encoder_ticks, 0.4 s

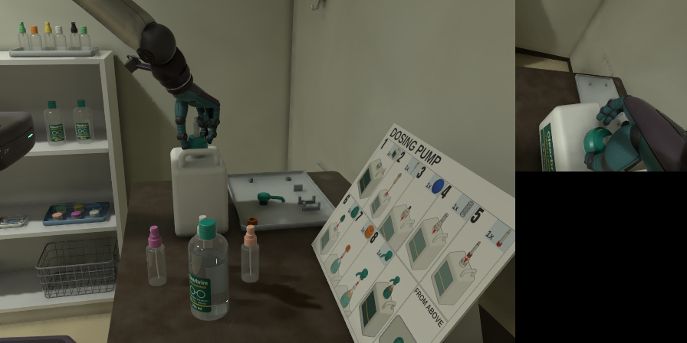R joints 33 31 31 106 27 28 -83, 538 24 194, 3 -7 -100, 62 78 -4, 54, tips 16 12 124, 24 81 125, 6 81 125, -10 41 66, -22 40 59. Torso joints 671. Base. Camera 597 -959 475, 7 94 -34, 100 -8 1
2424,2400,2404,3252,2353,2371,1102,54,16,12,124,24,81,125,6,81,125,-10,41,66,-22,40,59,671,0,0,2048

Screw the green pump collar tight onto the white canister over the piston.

2391,2575,2458,2978,2119,2842,766,42,15,12,125,24,81,125,6,82,125,-10,41,66,-21,40,59,670,0,0,2048
